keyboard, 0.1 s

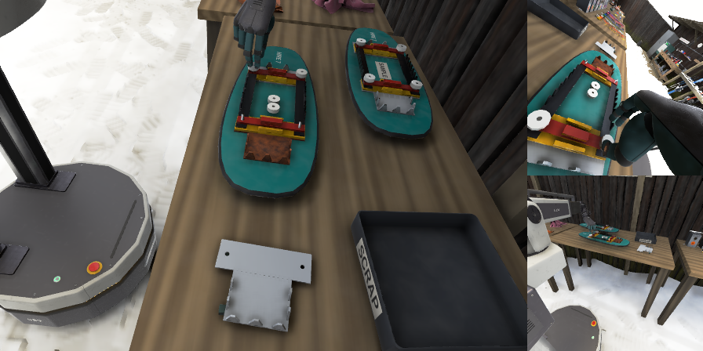R 26 394 742, 1 100 0, -34 1 -94, 34, tips 15 23 122, 24 72 123, 6 72 123, -9 32 79, -18 32 71. Base. Camera 1338, 8 73 68, 99 -10 0

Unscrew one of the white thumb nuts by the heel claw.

> a2 f2 w3 e3
